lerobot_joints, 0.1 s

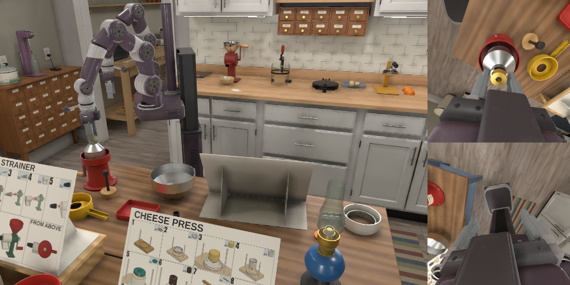R joints -34 0 7 133 0 39 33, 283 -36 1105, 0 0 -100, 0 -100 0, 94. L joints 34 6 33 109 0 31 140, 332 373 1024, 0 0 -100, 11 99 0, 42. Torso joints 781. Base. Camera 17 1818 1588, -15 -90 -40, -99 17 -1
{"right_j1.pos": -33.6, "right_j2.pos": 0.5, "right_j3.pos": 6.5, "right_j4.pos": 133.5, "right_j5.pos": 0.4, "right_j6.pos": 38.9, "right_j7.pos": 33.3, "right_grip.pos": 100, "left_j1.pos": 33.6, "left_j2.pos": 5.6, "left_j3.pos": 33.2, "left_j4.pos": 109.5, "left_j5.pos": 0.1, "left_j6.pos": 31.1, "left_j7.pos": 140.2, "left_grip.pos": 45, "t1.pos": 780.8, "forward.pos": 0.0, "left.pos": 0.0, "turn_left.pos": 0.0}

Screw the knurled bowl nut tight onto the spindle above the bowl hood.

{"right_j1.pos": -33.6, "right_j2.pos": 0.5, "right_j3.pos": 6.5, "right_j4.pos": 133.5, "right_j5.pos": 0.4, "right_j6.pos": 38.9, "right_j7.pos": 33.3, "right_grip.pos": 100, "left_j1.pos": 33.6, "left_j2.pos": 5.8, "left_j3.pos": 33.2, "left_j4.pos": 109.2, "left_j5.pos": 0.1, "left_j6.pos": 31.3, "left_j7.pos": 140.2, "left_grip.pos": 2, "t1.pos": 780.7, "forward.pos": 0.2, "left.pos": -0.1, "turn_left.pos": 0.0}
